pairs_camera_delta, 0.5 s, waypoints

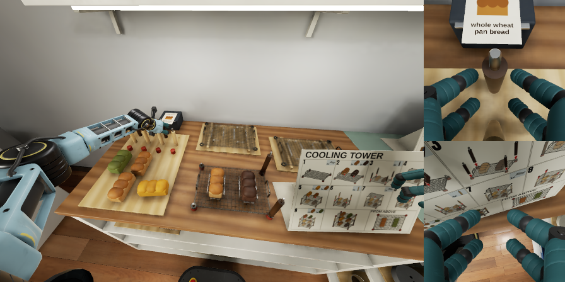R 509 136 360, 6 59 80, 95 21 -23, 27, tips 19 -22 131, 19 21 131, -19 21 131, -19 -21 131. L -275 -62 783, 7 11 99, 99 7 -7, 32, tips 19 24 131, 19 -24 131, -19 -24 131, -19 24 131. Base. Head 6 44. Camera 1430, 0 -72 -70

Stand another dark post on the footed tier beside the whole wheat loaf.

R: position x=+0 y=+0 z=+0 grip=-1 thumb thumb_x=+0 thumb_y=+0 thumb_z=+0 index index_x=+0 index_y=+0 index_z=+0 middle middle_x=+0 middle_y=+0 middle_z=+0 ring ring_x=+0 ring_y=+0 ring_z=+0 | L: position x=+0 y=+1 z=+0 rotation rx=+0.0 ry=-0.1 rz=+0.0 grip=-13 thumb thumb_x=+0 thumb_y=-3 thumb_z=+0 index index_x=+0 index_y=+6 index_z=-1 middle middle_x=+0 middle_y=+6 middle_z=-1 ring ring_x=+0 ring_y=-6 ring_z=-1 | base forward=+0 left=+0 turn_left=+0.0 | head pan=-0.1 tilt=+0.0
